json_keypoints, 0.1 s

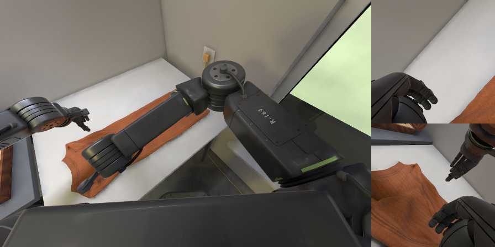R 278 230 901, 0 0 -100, 69 72 0, 46, tips 13 10 105, 18 68 105, 3 68 105, -11 69 102, -23 71 92. L 425 390 899, 0 0 -100, -88 -47 1, 46, tips 13 -10 105, 18 -68 105, 3 -68 106, -11 -69 102, -23 -70 91. Base. Head -3 56. Camera 124 -1 1324, 56 -3 -83, -5 -100 0
{"right": {"points": [278.3, 229.5, 1020.7, 255.4, 206.0, 900.7, 301.0, 253.2, 900.7], "thumb": [12.5, 10.1, 104.7], "index": [17.7, 68.2, 105.1], "middle": [3.2, 68.3, 105.1], "ring": [-10.8, 69.1, 102.4], "little": [-23.2, 70.9, 91.7]}, "left": {"points": [425.6, 390.0, 1019.4, 396.2, 374.0, 899.6, 454.0, 405.1, 899.3], "thumb": [12.8, -10.1, 104.6], "index": [17.5, -68.2, 105.2], "middle": [3.2, -68.5, 105.5], "ring": [-11.0, -68.7, 101.8], "little": [-23.2, -70.1, 91.5]}, "base": [0.0, 0.0, 0.000], "head": [-0.052, 0.979]}

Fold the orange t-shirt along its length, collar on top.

{"right": {"points": [273.6, 237.0, 1007.0, 251.8, 214.3, 886.7, 297.3, 261.5, 887.4], "thumb": [12.6, 9.3, 104.5], "index": [17.4, 68.5, 105.7], "middle": [3.3, 68.7, 105.1], "ring": [-10.8, 68.5, 102.5], "little": [-23.0, 70.9, 91.7]}, "left": {"points": [430.6, 391.9, 1005.5, 400.3, 375.7, 886.0, 457.6, 407.1, 885.0], "thumb": [12.8, -10.3, 104.2], "index": [17.6, -68.6, 104.9], "middle": [3.2, -69.0, 105.4], "little": [-22.9, -70.3, 91.3]}, "base": [0.4, -0.1, -0.001]}
